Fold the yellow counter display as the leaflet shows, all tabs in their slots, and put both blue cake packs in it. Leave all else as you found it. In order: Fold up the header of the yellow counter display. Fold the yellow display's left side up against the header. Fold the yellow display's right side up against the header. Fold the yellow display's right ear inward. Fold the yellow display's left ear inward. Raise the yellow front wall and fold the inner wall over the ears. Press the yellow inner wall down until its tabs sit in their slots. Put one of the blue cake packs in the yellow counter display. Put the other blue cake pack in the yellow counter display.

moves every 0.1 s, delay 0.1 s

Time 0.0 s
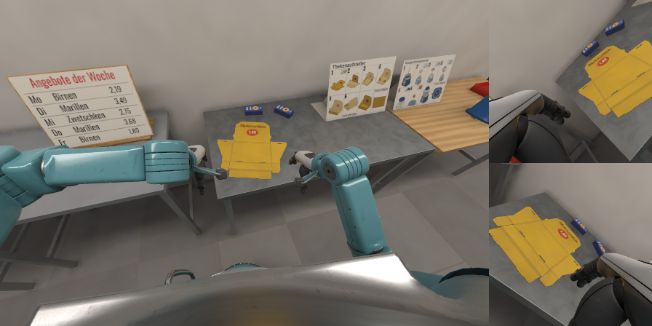C552 R546620328500600500488500599096t515488623i521606624m504606625e577611250 L469604319500600500512500401096t515512623i521394624m504394625e399558286

hold
Lm500502500
Li498500500m500519499
Li496500500m500544485
Li495500500m501555462
Lm502541456
Li498500500m502518469
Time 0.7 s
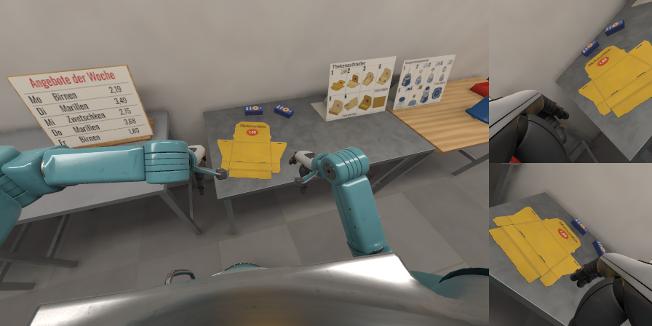C552 R546620328500600500488500599096t515488623i521606624m504606625e577611250 L469604319500600500512500401076t515512623i517395624m505447600e399558286

Lm501504487
Lm500501493
hold
Rm500498500
Ri498500500m500481499
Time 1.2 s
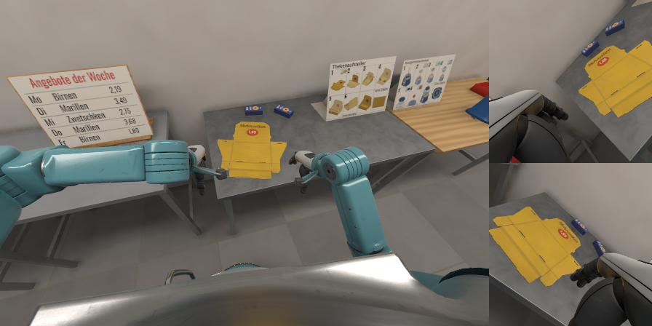C552 R546620328500600500488500599096t515488623i521606624m504606625e577611250 L469604319500600500512500401071t515512623i516394624m506457575e399558286

Ri496500500m500456485
Ri495500500m501445462
Rm502459456
Ri498500500
Rm501496487
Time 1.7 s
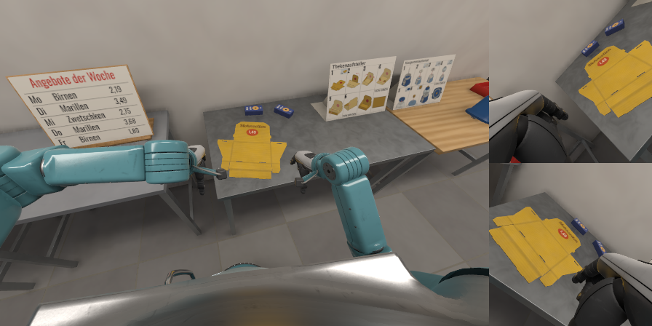C552 R546620328500600500488500599072t515488623i516604624m505546585e577611250 L469604319500600500512500401071t515512623i516394624m506457575e399558286

Rm501499493
Rm500500495
R499499501
R495496503501499501500
R488492506503498502500e501498509
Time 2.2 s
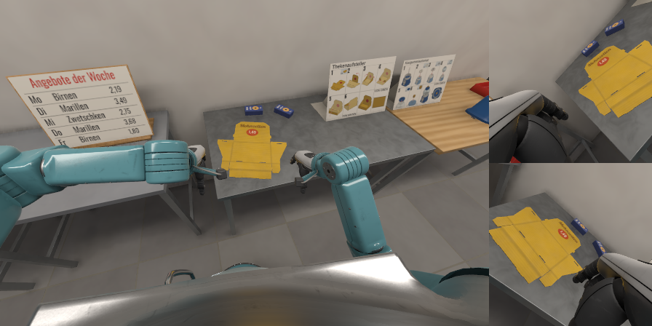C552 R546619328500600500488500599072t515488623i516605624m506544575e577611250 L469604319500600500512500401071t515512623i516394624m506457575e399558286

R480486509505496503500e504496516
R473480512506495504500e504495522
R467475514507493505500e503492528
R461471513508492506500e504489533
R457469510508491506500e506486536
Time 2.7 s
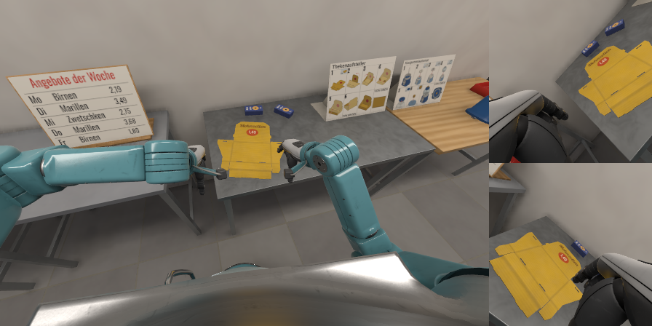C552 R532609334493599510479489597072t515488623i516605624m506544574e578609259 L469604319500600500512500401071t515512623i516394624m506457575e399558286

R456468507508490506500e506482539
R456469503507489506500e507478541
R457472499506489505500e508473542
R461476496505490503500e509468541
R467481494504491501500e510464539
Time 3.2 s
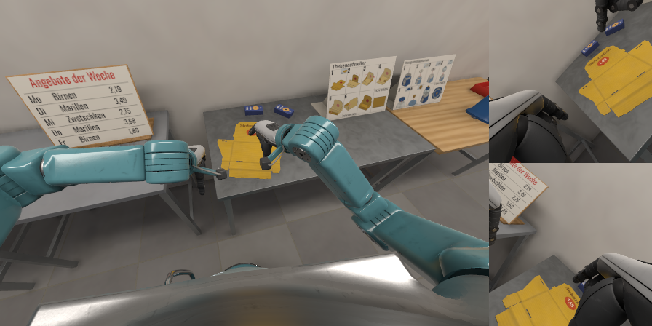C552 R509593336482596521464474589072t515488623i516605624m506544574e581598280 L469603319500600500512500401071t515512623i516394624m506457575e399558286

R474486493502492500500e512460536
R482492493500494499500e513458532
R490498495499497498500e513456528
R498502498499499497500e514456523
R505504502498501496500e514456518
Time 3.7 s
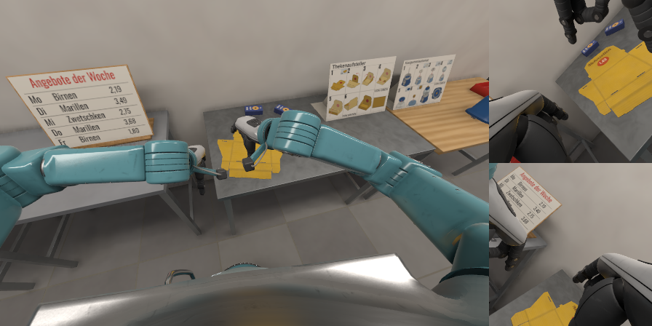C552 R498589333482596521454473585072t515488623i516605624m506544574e587577299 L469604319500600500512500401071t515512623i516394624m506457575e399558286

R511505505497504496500e513457514
R516505507497506497500e513460509
R519504508497507497500e513463506
R520503509498508497500e511465504
R520503509498508498500e509471501
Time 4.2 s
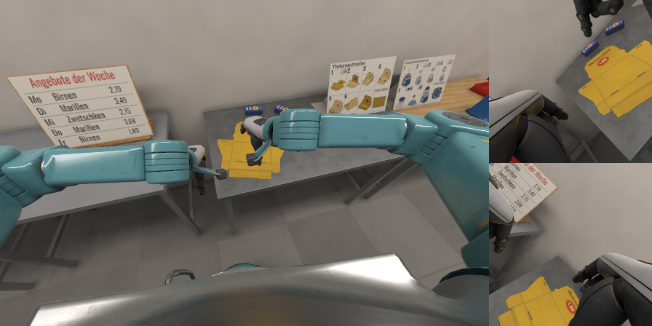C552 R506591336490598518461479590072t515488623i516605624m506544574e594555305 L469603319500600500512500401071t515512623i516394624m506457575e399558286

R518502508498507498500e509478499
R516501507498506499500e508482498
R512500505499505499500e506486499
R508500503e504491499
R504500502500502499500e502496500
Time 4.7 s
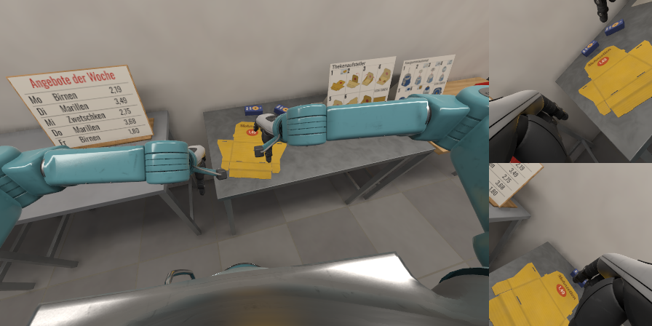C552 R515592340495598517471482594072t515488623i516605624m506544574e598544305 L469604319500600500512500401071t515512623i516394624m506457575e399558286

R501500501500501500500e501499500
Re498498501
hold
hold
L494498501500505500500t500494501i500505501
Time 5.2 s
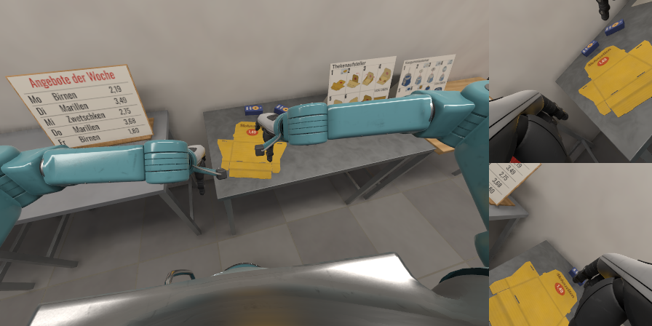C552 R515592340495598517472482594072t515488623i516605624m506544574e598542305 L469603319500600500512500401071t515512623i516394624m506457575e399558286

L486494503500512500500t500489501i500511501
L479491505500516500500t500488501i500511501
L477491505500517500500t500489499i500512496
L478491505500518500500t500489493i500513488
L479491505500518500500t500487485i500514483
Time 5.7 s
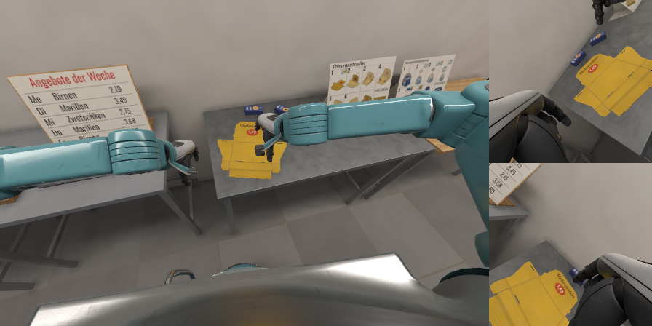C552 R515592340495598517472482594072t515488623i516605624m506544574e598542305 L459599321499600500484500401044t516495623i516414621m506457575e385552275

L479491506500518500500t500489484i500511487
L478492505500517500500t500491489i500503494
L478492505500517499500t500495495i500503499
L478491505500518499500
L478491506500518500500i500501499e490488483
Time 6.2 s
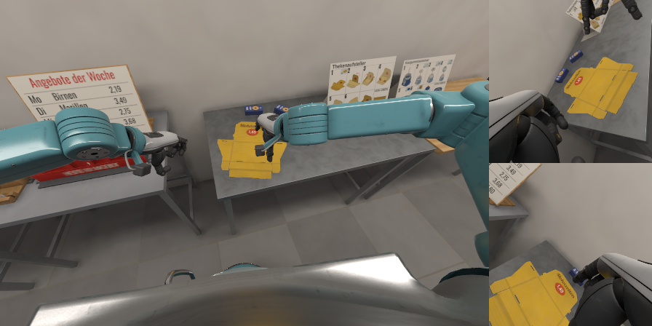C552 R515592340495598517472483594072t515488623i516605624m506544574e598542305 L449595324500600500456500410026t516482607i516424608m506457575e376547265

L478491506500517500500t501497499i501503499m500500498e492488486
L484493504500513500500t500499500i500501500m500500499
L492497502t500499500i500502500
Li500499500
hold
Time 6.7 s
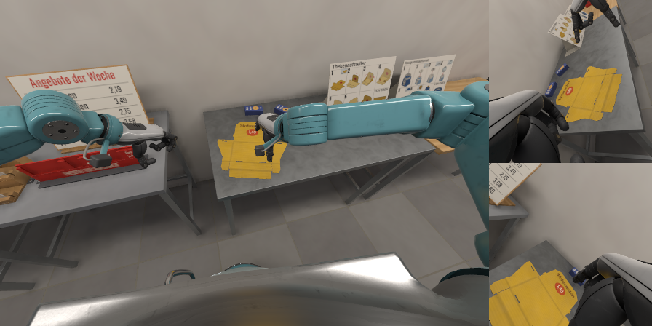C552 R515592340495598517472483594072t515488623i516605624m506544574e598542305 L441592326500600500438500422023t516480607i516427608m506457574e372543258

Li500499500
Rt500506501i500494501
Rt500511501i500489501
Rt500512501i500488501
Rt500511499i499488495
Rt500511494i499487487
Rt500512486i501487483
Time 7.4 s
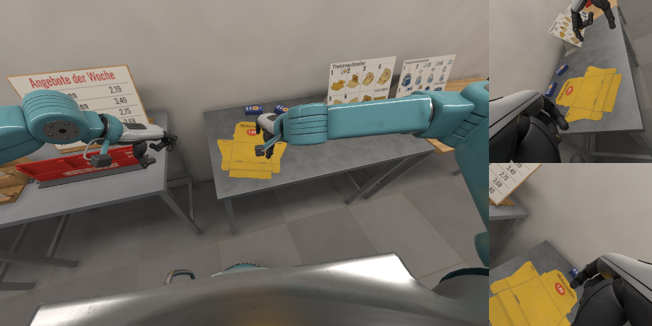C552 R515592340495598517472483594051t515501624i515591624m506544574e598542305 L441592326500600500438500422023t516480607i517426607m506457574e372543258

Rt500511484i501490488
Rt501509488i501497494
Rt500505494i500497499
Rt500503498
Ri500499500
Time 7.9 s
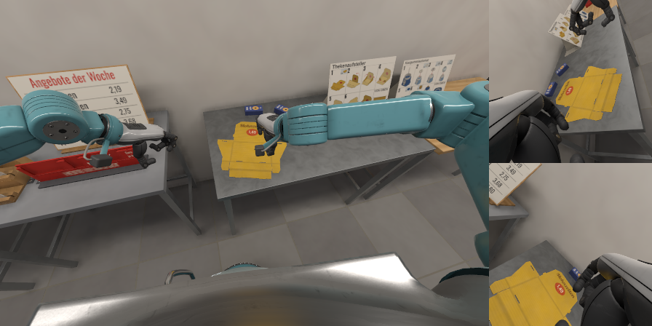C552 R515592340495598517472483594027t516518607i516576608m506544574e598542305 L441592326500600500438500422023t516480607i517426607m506457574e372543258

Rt500504499i500497499m500500498
Rt500501500i500499500m501500500
Rt500502499i500497499m500500499
Rt501499500i500501500m500500501
Ri500501500
hold
B504499499
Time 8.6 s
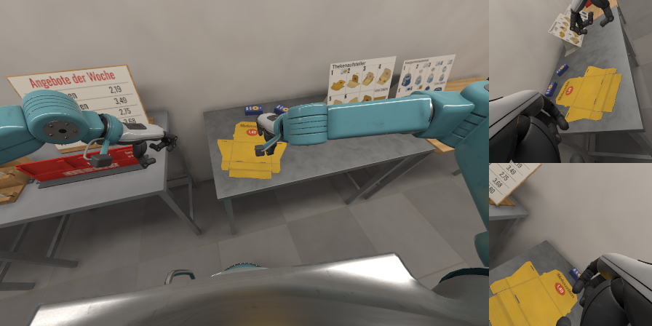C552 R515592340495598517472483594024t517520606i517574607m506544574e598542305 L441592326500600500438500422023t516480607i517426607m506457574e372543258

B516496496
B530492492
B542489489
B550487487
B553486486
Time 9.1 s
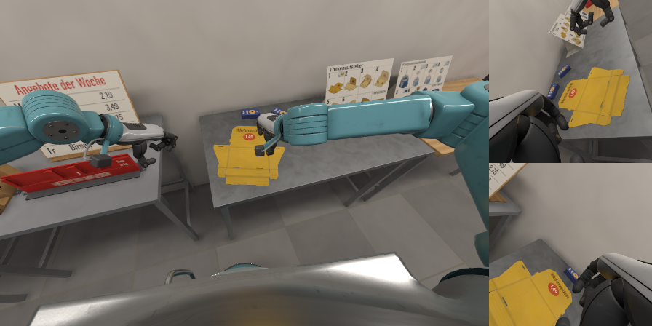C552 R515592340495598517472482594024t517520606i517574607m506544574e598542306 L441592326500600500438500422023t516480607i517426607m506457574e372543259

B551486487
B544488489
B533491492
B519495495
hold
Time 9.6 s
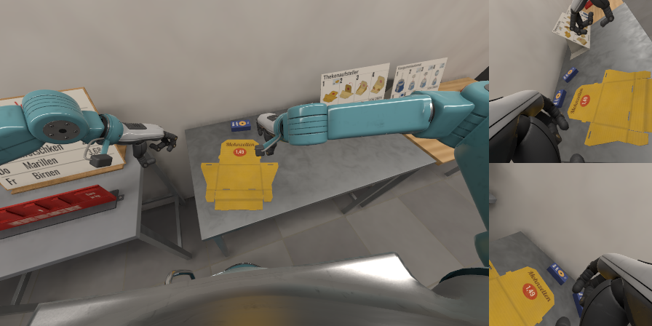C553 R515593340495599516472483594024t517520606i517574607m506544574e598542304 L441592325500600500438500422023t516480607i517426607m506457574e372543257

hold
hold
hold
hold
hold
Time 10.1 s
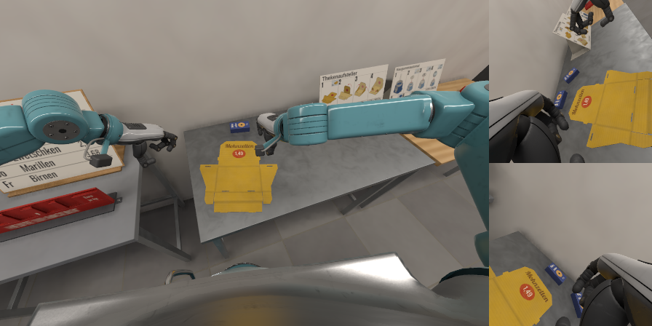C552 R515592340495598517472482594024t517520606i517574607m506544574e598542305 L441592326500600500438500422023t516480607i517426607m506457574e372543258

hold
hold
R500500500
hold
R500500500 Li502504502m500506498
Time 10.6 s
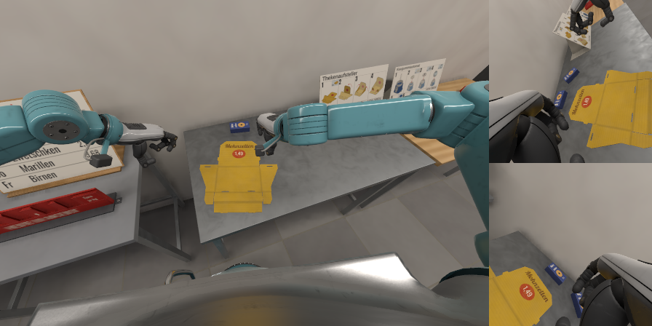C552 R515592340495598517472483594024t517520606i517574607m506544574e598542305 L441592326500600500438500422023t516480607i517426607m506457574e372543258

Li503505503m500501493
Li504510496m500501493
Li503510496m500500493
Li502510495
Li501509495
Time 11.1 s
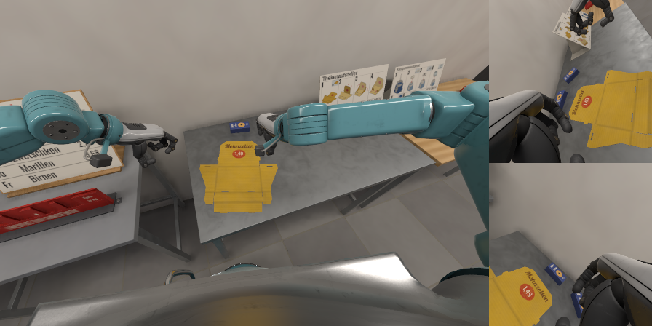C552 R515592340495598517472483594024t517520606i517574607m506544574e598542305 L441592326500600500438500422017t516480607i521436606m506459566e372543258

Li501509494
Li500508494
Li499507493
Li499507493
Li499506493
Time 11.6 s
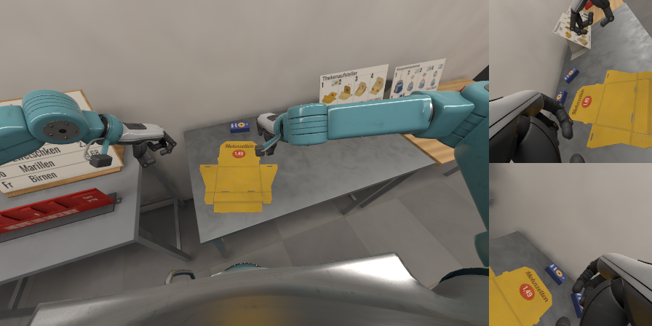C552 R515592340495598517472483594024t517520606i517574607m506544574e598542305 L441592326500600500438500422010t516480607i522449597m506460564e372543258

Li499506493
Li499505492
Rt507499500 Li499505492
Rt508499500 Li500504492
Rt508499500 Li500504492
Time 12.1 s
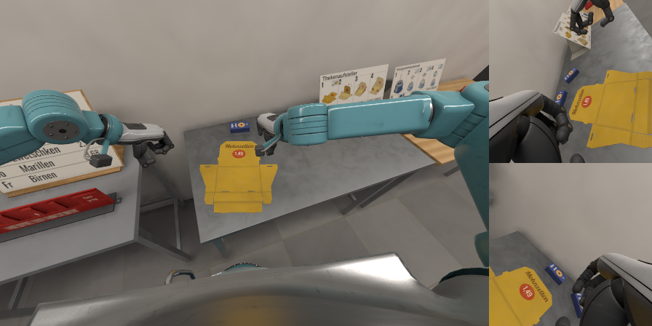C552 R515592340495598517472483594024t518519606i517574607m506544574e598542305 L441592326500600500438500422005t516480607i520458585m506460564e372543258

Rt507499500 Li500503492
Rt507500500 Li500502492
Rt506500499 Li500502492
Rt506500499 Li500501494
Rt506500499 Li500499495
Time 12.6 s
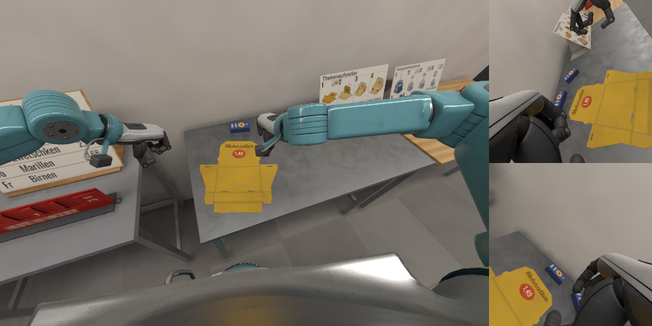C552 R515592340495598517472483594025t531518606i517574607m506544574e598542305 L441592326500600500438500422003t516480607i520463572m506460564e372543258

Rt506500499
Rt506500499 Li500498497
Rt506500499 Li500498497
Rt506500499 Li500498497
Rt506500498 Li500497498
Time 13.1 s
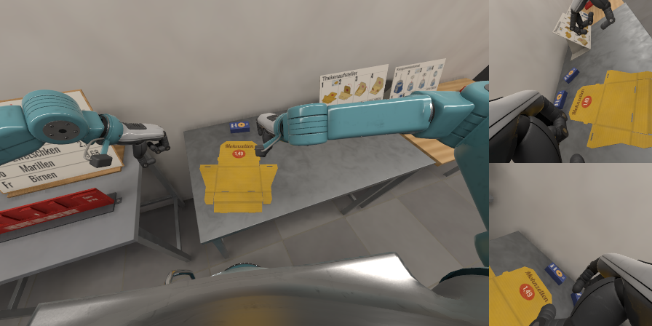C552 R515592340495598517472483594025t540519604i517574607m506544574e598542305 L441592326500600500438500422004t516480607i520461566m506460564e372543258

Rt506500498
R500503500t506500498e501511499 L500503500e500507500
R500509500t506500498e501528499 L500509500e500518501
R500516501t506500498e501541499 L500516500e500528501
R500523501t506500498e500548499 L500522501e500533502
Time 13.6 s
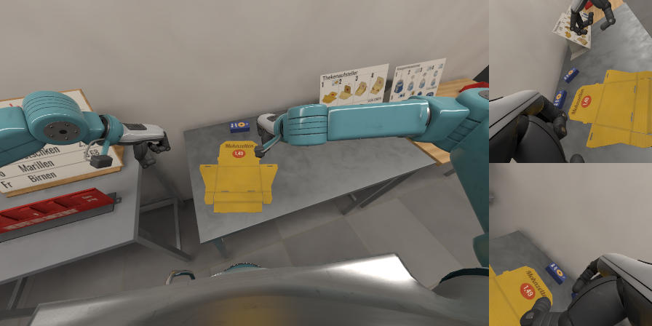C552 R515592340495598517472483594025t550519601i517574607m506544574e599546305 L441592325500600500438500422006t516480607i520458564m506460564e372545258

R500527501t506500498e499550499 L500527501e500535502
R500528500500500500500t506501497e498548499 L500528500e500535502
R500526500t505501497e498543500 L500526500e500533502
R500522500t505501497e497539501 L500523500499500500500e499530502
R500522500t505501497e497538501 L500522500e499529502
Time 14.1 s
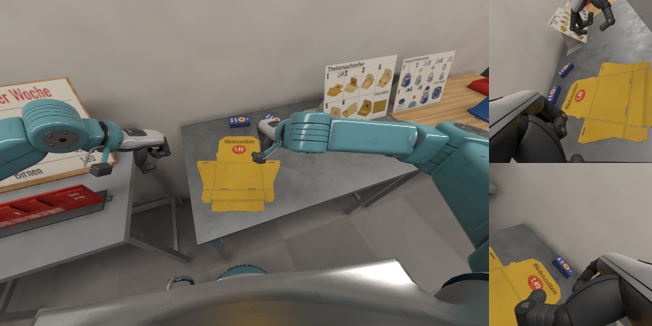C552 R516594337495599516472483594024t559520598i517574607m506544574e599559301 L442594322500600500438500422006t516480607i520458564m506460564e373551255

R500522500t505501497e497536501 L500521500e499528502
R500522500t505501497e496536501 L500522500e499528502
R499521500t505501497e496536501 L500521500e499527502
R500521500t505501496e495537501 L500521500e499527502
R500520500e494538500 L500520500e499528502
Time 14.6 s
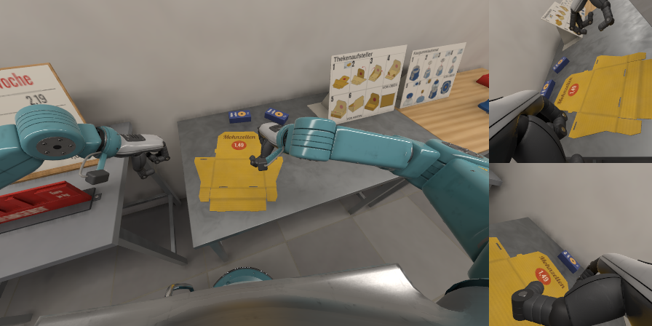C552 R516594333495599516472483594022t567521593i517574607m506544574e598567297 L442594318500600499438499422006t516480607i520458564m506460564e373555252

R500517499e493538501 L500517500e499527502
R500511499t501500500e491535502 L500510500501500500500e499524503
Re492524499 Le500515502
R500500500
hold
